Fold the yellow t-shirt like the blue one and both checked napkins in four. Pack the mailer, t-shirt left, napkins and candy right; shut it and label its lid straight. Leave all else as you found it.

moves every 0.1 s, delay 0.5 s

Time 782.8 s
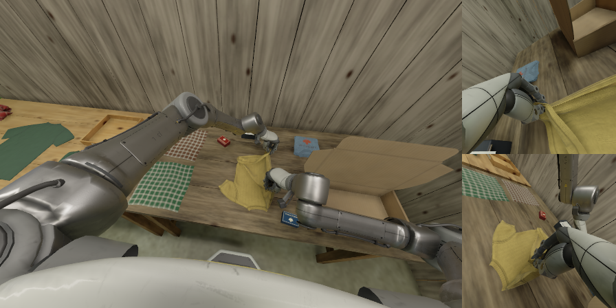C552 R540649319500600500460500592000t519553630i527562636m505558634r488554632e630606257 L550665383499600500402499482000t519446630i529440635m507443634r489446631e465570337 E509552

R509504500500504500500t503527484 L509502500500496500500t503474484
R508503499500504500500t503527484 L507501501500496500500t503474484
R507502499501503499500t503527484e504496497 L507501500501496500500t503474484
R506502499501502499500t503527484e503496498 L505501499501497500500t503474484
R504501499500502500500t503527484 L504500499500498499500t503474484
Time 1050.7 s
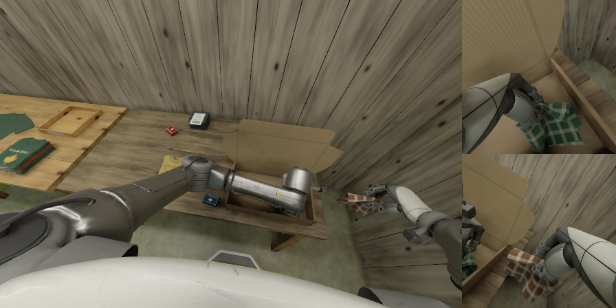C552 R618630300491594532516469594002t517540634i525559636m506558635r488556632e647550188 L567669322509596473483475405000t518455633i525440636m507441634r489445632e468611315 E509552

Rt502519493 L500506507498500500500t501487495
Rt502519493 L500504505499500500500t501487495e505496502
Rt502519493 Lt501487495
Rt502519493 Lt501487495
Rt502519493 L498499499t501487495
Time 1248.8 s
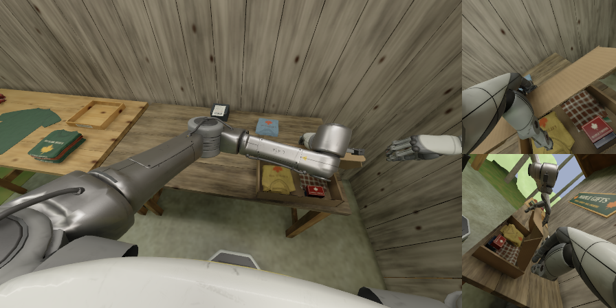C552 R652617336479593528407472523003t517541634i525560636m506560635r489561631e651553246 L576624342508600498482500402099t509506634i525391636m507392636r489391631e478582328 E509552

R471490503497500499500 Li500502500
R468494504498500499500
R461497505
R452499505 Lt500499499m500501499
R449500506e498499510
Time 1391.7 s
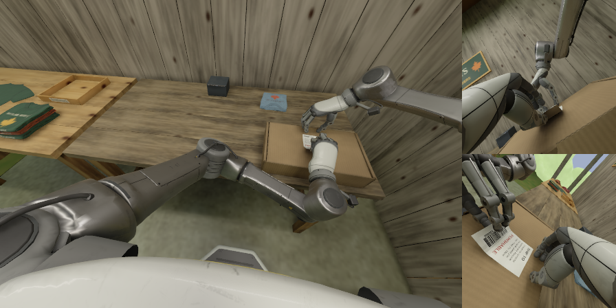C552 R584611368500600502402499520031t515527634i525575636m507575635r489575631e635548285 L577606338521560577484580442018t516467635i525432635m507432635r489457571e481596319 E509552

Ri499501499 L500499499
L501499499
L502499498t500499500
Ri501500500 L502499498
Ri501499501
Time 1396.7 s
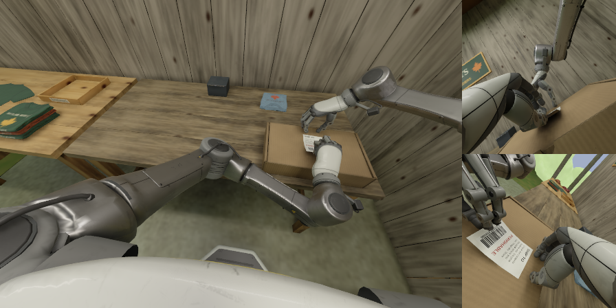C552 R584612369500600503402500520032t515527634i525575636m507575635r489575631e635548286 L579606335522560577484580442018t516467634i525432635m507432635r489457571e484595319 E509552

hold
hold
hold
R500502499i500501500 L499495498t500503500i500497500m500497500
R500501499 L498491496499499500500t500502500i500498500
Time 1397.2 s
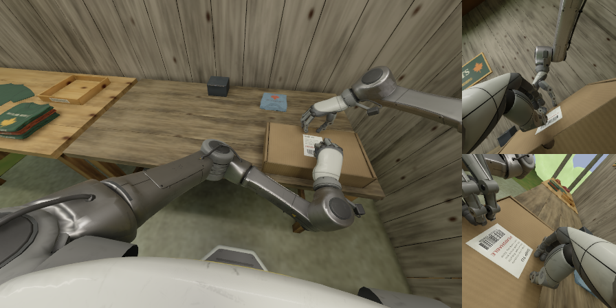C552 R584612369500600503402500520032t515527634i525575635m507575635r489575631e635548286 L578606332522560577484580442018t516467634i525432635m507432635r489457571e485596318 E509552

R500499499 L497488496498498500500t499505500i500495500m500495500e504494501
R499497498t499497501 L495487496498498500500t500502500i500498500m500498500e504492503
R499495497i500499500 L494485496499498501500t499504500i500496501m500496501e504488505
R498494497t500501500 L493485497499498501500t500502500i500499500m500499500e504484507
R498495497 L491485498498498500500t499505500i500496500m500496500e501488506
R498497496 L489486500497498500500t500501500i500499500m500499500e496501502
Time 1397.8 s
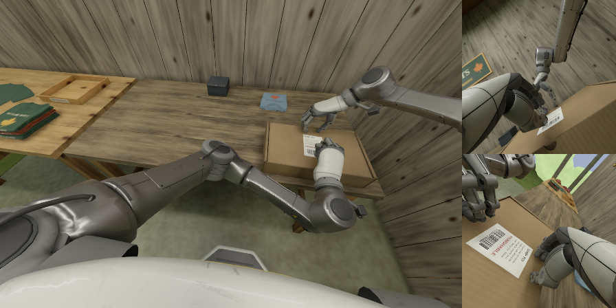C552 R585612368500600502402500520032t515527634i524575635m507575635r489575631e635548286 L578604331521561576484579441022t515469634i525430635m507430635r489457571e485596318 E509552

R498498494 L484486503496498501500t499503500i500496500m500496500e490511500
R498498492 L478486505496499501500t500501500i500499500m500499500e484515501
R497498489 L470486508496500501500t499504500i500496500m500496500e477517502
R496498487 L463487511495499501500t500501500i500499500m500499500e471519502
R496499485 L457487513495499501500t499504500i500496500m500496500e467519502
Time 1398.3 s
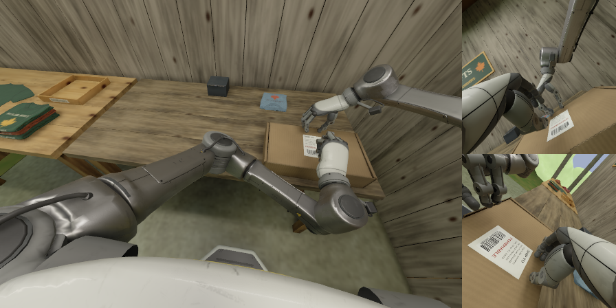C552 R584610367500600503402500520033t514526635i524575635m507575635r489575631e635547285 L575597329518564575485577438032t515474634i525426635m507425635r489457571e486590320 E509552

R496499483 L452488514495499501500t500501500i500499500m500499500e464518503
R496499482 L449488515495499502500t499504500i500496500m500496500e462516503
R496499483 L449488515495499502500t500501500i500499500m500499500e463514501
R496499484 L450489515495499501500t499504500i500496500m500496500e465513498
R496499486 L452490515495498501500t500501500i500499500m500499500e469513496
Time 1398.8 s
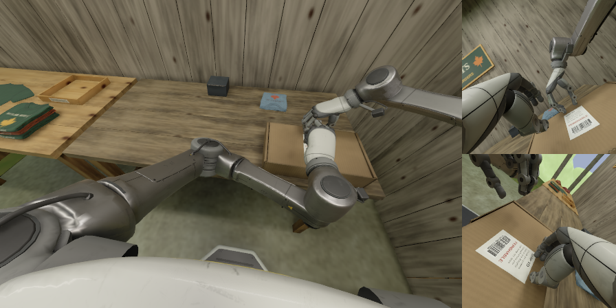C552 R583609363500600503402500520033t514526635i524575635m507575635r489575631e638546281 L561590333516571569485571431040t514477634i525421635m507421635r489457571e476598321 E509552

R496499489 L455490514494498502500t499504500i500496500m500496500e474514494
R498499491 L457490513494498501500t500501500i500499500m500499500e479515490
R499500494 L458491512495498501500t499504500i500496500m500496500e483517487
R498501495 L458492512495498502500t500501500i500499500m500499500e488517486
R498501496 L460493513495498502500t499504500i500496500m500496500e494517485
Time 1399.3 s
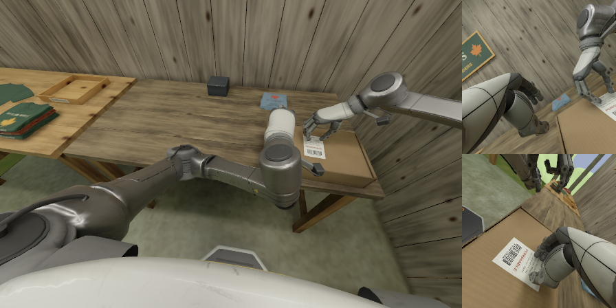C552 R582609354500600503402500520033t514526635i524575635m507575635r489575631e642544275 L535584341514578561484563424047t513481634i525418635m507417635r489457571e456606322 E509552

R498501496 L462493512496498501500t500501500i500499500m500499500e502518483
R499502497 L464494511496498501500t499504500i500496500m500496500e510518482
R499502498 L466494510496498501500t500502500i500499500m500499500e518516481
R499502498 L468495509497498501500t499505500i500496500m500496500e525512481
R499502498 L470495509497498501500t500502500i500499500m500499500e530509483
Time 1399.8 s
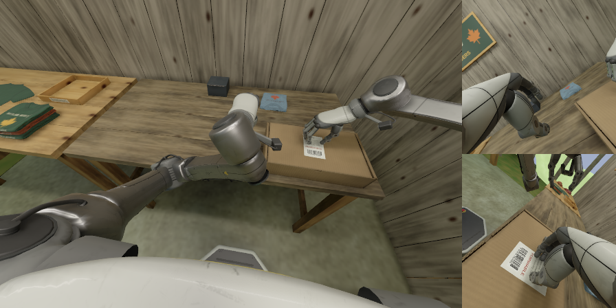C552 R581610350500600503402500520033t514526635i524575635m507575635r489575631e643543272 L511580349510585552484553417055t513485634i525413635m507413635r489457571e446615316 E509552

R499501498 L474496508497499501500t499504500i500496500m500496500e533504486
R499501499 L479497507498499501500t499506499i500493500m500493500e531501489
L487499504499499501500t499509499i500490500m500490500e519500493
Lt498511500i500489500m500490500
Lt498511500i500490500m500490500
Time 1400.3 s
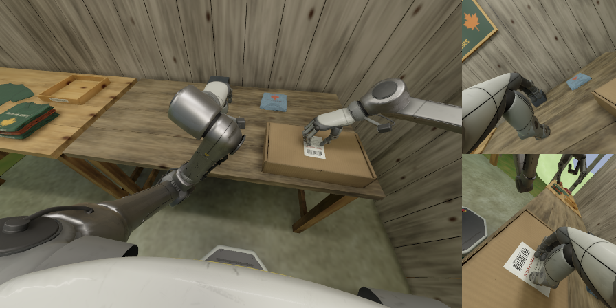C552 R581611349500600503402500520033t514526635i524575635m507575635r489575631e643544272 L492577355508589545486546412063t512489634i525410636m507409635r489457571e452623306 E509552

Lt498510499i500490499m500490500
Rt500501499 L500499499m500492500
hold
hold
L500499499t500501500
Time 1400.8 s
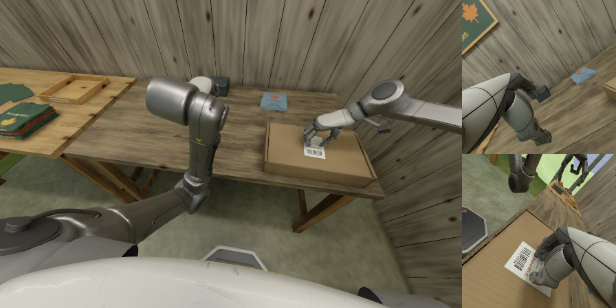C552 R581612349500600503402500520033t515526634i524575635m507575635r489575631e643544272 L483576358507591542486542411086t510500634i525398636m507398635r489457571e464624302 E509552

Rt500505500i500498500m500498500
Rt501510498i500495499m500497499
Rt501513498i500493499m500496499
Rt500507498i500496499m500498499
R499501499t498491502i501505501m500503501
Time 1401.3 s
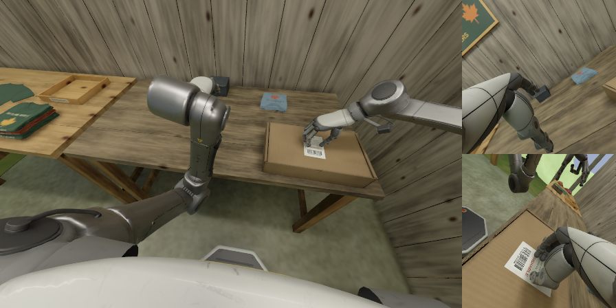C552 R581612349500600503402500520032t515527634i524575635m507575635r489575631e643544272 L483576358507591542486542411104t509510633i525388635m507387635r489457571e464624302 E509552

R499499499i501508501
Rt498490502i501509502
Rt499493501i500504501
Ri500500501
Rt499496500
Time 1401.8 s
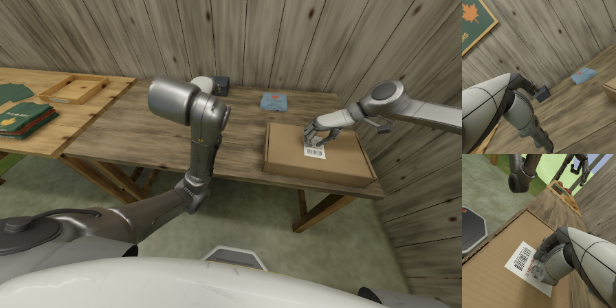C552 R581612349500600503402500520016t517538632i524569634m507572634r489575631e643544272 L484576358507591542486542411104t509510633i525388635m507387635r489457571e464624302 E509552

hold
R499499499t500500501i499500500
R499496499t500502500i499500499
R499493498i499499499
R498492496i500499500
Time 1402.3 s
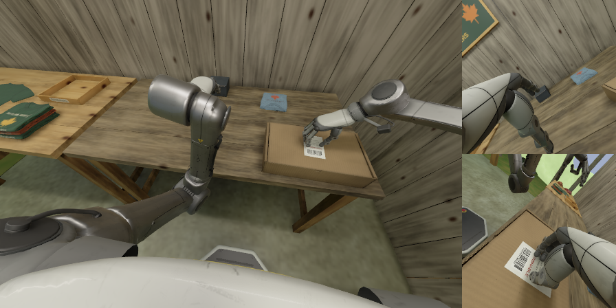C552 R581612349500600503402500520033t514526634i525576636m507575635r489575631e643544272 L484576358507591542486543411104t509510633i525388635m507387635r489457571e464624302 E509552

R496494491
R495497486
R495499483
R495499482
R496501486
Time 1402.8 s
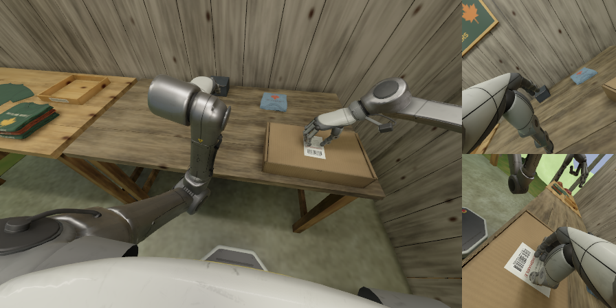C552 R581610349500600503402500520033t515526634i524575635m507575635r489575631e643543271 L483576358507591542486542411104t509510633i525388635m507387635r489457571e464624302 E509552

R498503492
R499504496
R498504498
hold
R499500499
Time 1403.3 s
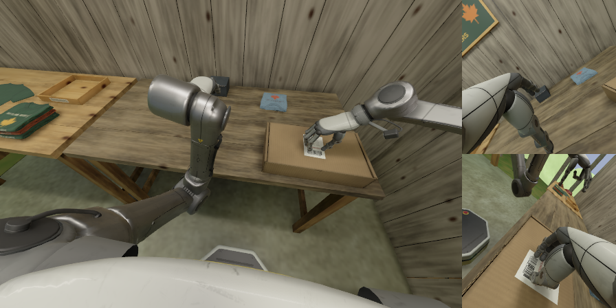C552 R579609341500600503402500520032t515526634i524574636m507575635r489575631e645541267 L483576358507591542486542411104t509510633i525388635m507387635r489457571e464624302 E509552

hold
hold
hold
R499501499
R499503499
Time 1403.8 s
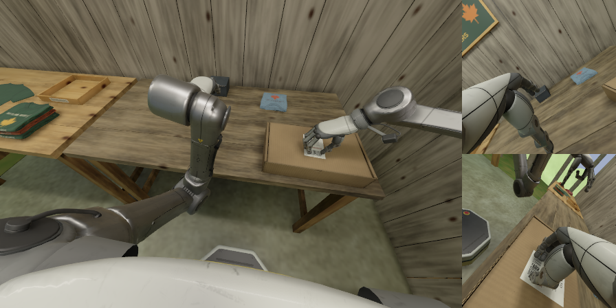C552 R579612340500600503402500520032t515526634i524574636m507575635r489575631e646542266 L483576358507591542486542411104t509510633i525388635m507387635r489457571e464624302 E509552

R499505499
R499507500
Rt500501500
Ri501501500
R500506499i501502500
Rt500502500
Rm500499500
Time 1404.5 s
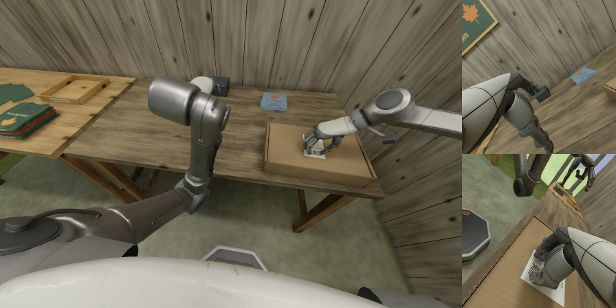C552 R579612340500600503402500520033t514526634i524574635m507575635r489575631e646542266 L484576358507590542486543411104t509510633i525388635m507387635r489457571e464624302 E509552

R499506499500500500500
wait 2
Rt500502500
hold
Ri500502501
Rt500503501
hold
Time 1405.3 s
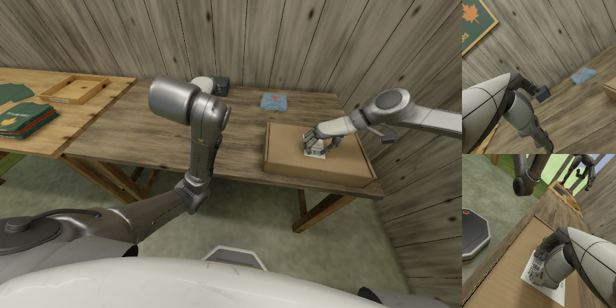C552 R579612340501600503402500521032t514526634i525574635m507575635r489575631e646542266 L484576358507590542486543411104t509510633i525388635m507387635r489457571e464624302 E509552

R500505501
R500505503t500502500i500502500
R500505506
R500504507t500501499
R501504507
R501504506
R501504505t500498500m500501500
R501504506i499500500
R501504507t499497500
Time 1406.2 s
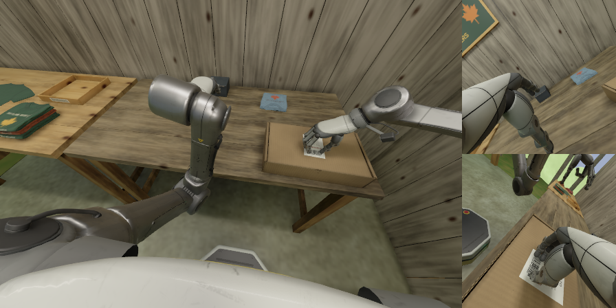C552 R579612342501600502402501521030t515529635i525576635m507574635r489575631e646542268 L484576358507590542486543411104t509510633i525388635m507387635r489457571e464624302 E509552

R501505506
R501505506t499497501
R501505506t499497501i499501501
R501505507t499496501
R502505507
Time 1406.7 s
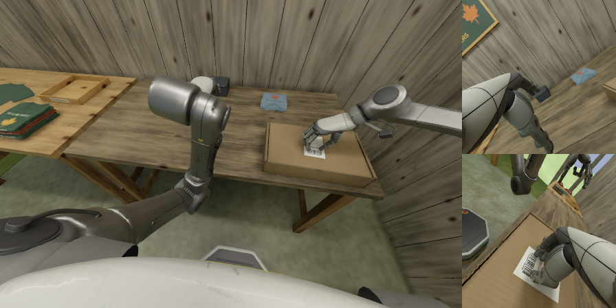C552 R580612345500600502402500520030t515529634i525575635m507575635r489575631e645544269 L484576358507590542486543411104t509510633i525388635m507387635r489457571e464624302 E509552

R502505507
R501505506t499496501
R501505506
R502505506i500501500
R502505507
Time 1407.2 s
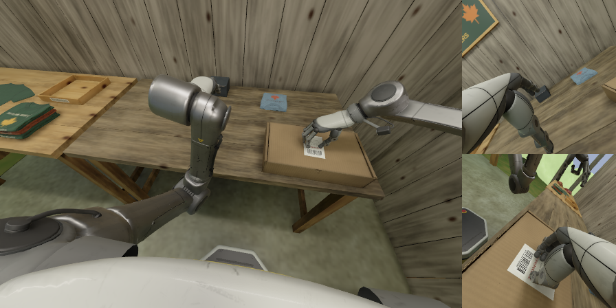C552 R580612348500600502402500520031t515528634i524574635m507575635r489575631e644544272 L484576358507590542486543411104t509510633i525388635m507387635r489457571e464624302 E509552

R501505507
R501505506
R501505506
R502505506
R502505507i500500501
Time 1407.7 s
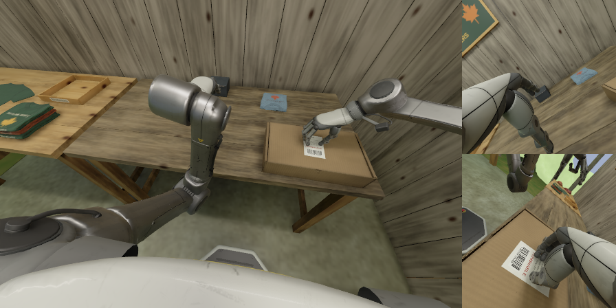C552 R581612351500600502402500520032t515527634i524575635m507575635r489575631e643545274 L484576358507590542486543411104t509510633i525388635m507387635r489457571e464624302 E509552

R501505507
R501505506
R502505506i500501500
R502505507
R501505505t500499500
